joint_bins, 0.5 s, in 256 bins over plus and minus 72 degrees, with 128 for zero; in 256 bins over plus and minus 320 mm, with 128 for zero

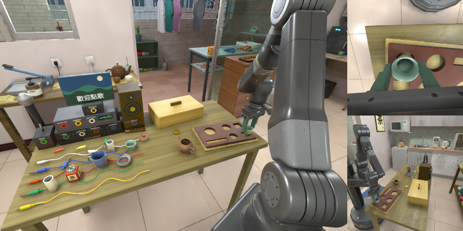R joints 46 45 91 0 44 -32, 350 -390 71, 0 1 -100, 24 97 0, 50. Torso joints 449. Base. Camera 71 342 574, 65 -54 -54, -63 -77 1

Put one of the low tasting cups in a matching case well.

128 128 128 128 128 128 108 128 128 128 128
